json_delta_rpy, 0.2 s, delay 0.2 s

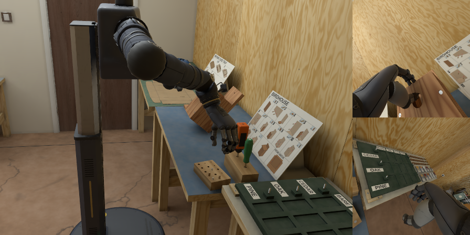R 349 -445 250, -7 -6 -100, 57 -82 1, 45, tips 15 17 124, 21 77 125, 5 77 125, -12 78 122, -27 80 109. L 510 223 235, 81 1 -58, -58 -1 -81, 23, tips 16 -26 124, 26 -64 125, 9 -64 126, -10 -42 56, -22 -42 51. Base. Camera -3 -1289 723, 20 90 -39, 98 -20 6

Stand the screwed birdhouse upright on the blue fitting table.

{"right": {"grip": 0.48}, "left": {"position": {"x": -27.6, "y": -0.3, "z": -6.0}, "rotation": {"roll": 0.2, "pitch": -7.0, "yaw": -0.2}, "grip": 0.08}}
